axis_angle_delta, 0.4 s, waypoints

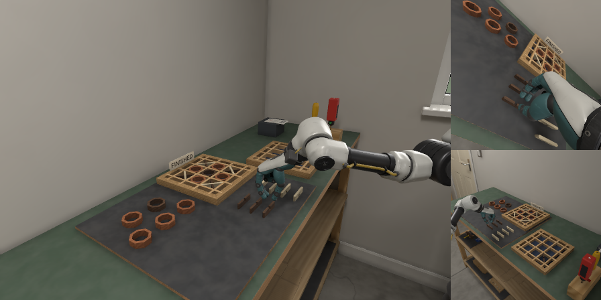R 645 -224 65, 0 0 -100, 82 -57 0, 12, tips 15 33 125, 23 61 125, 6 61 126, -10 40 66, -21 39 59. Base. Camera 769 443 469, 0 -93 -36, -100 1 -2

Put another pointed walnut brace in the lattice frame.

position: 0.2 0.1 -3.6; rotation: 0.12 0.31 0.94 0.5; thumb: 0.0 0.0 0.0; index: 0.0 0.0 0.0; middle: -0.1 -0.1 0.0; ring: 0.0 0.0 0.0; little: 0.0 0.0 0.0
base: 0.0 0.0 0.0
